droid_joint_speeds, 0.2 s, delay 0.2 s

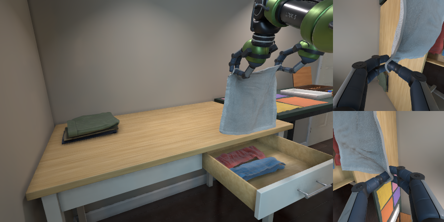R joints -22 -26 138 -2 -93 17, 419 -115 1137, 84 12 -52, 53 0 85, 0, tips 0 -5 142, 12 6 144, -12 7 145. L joints -23 -25 138 -2 -94 17, 421 116 1137, 84 -12 -52, -53 0 -85, 0, tips 0 5 141, 12 -7 144, -12 -7 144. Torso joints 833. Base. Camera -130 625 1184, 89 -37 -26, -39 -92 -5

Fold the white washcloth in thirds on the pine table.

[0.00, -0.01, -0.03, 0.00, 0.05, 0.00, 1.00, 0.000, 0.000, 0.000, 0.000, 0.000, 0.000, 0.000, 0.000, 0.000, 0.00, -0.01, -0.03, 0.00, 0.05, 0.00, 1.00, 0.000, 0.000, 0.000, 0.000, 0.000, 0.000, 0.000, 0.000, 0.000, -0.037, 0.000, 0.000, 0.00]
